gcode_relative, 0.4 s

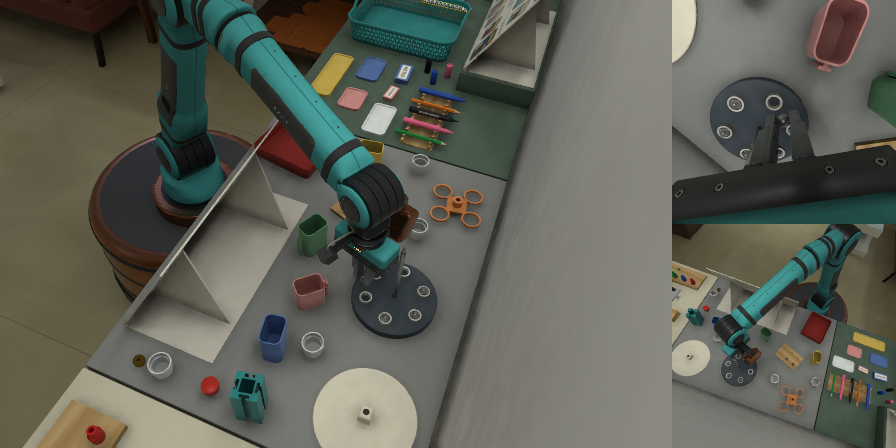R 781 -187 85, 1 2 -100, -99 10 0, 14. Base. Camera 1049 -691 932, -35 52 -78, 81 58 3

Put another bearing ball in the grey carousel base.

G91 G1 X5.3 Y-1.4 Z-15.3 A-0.2 B0.3 C1.4 S0.4
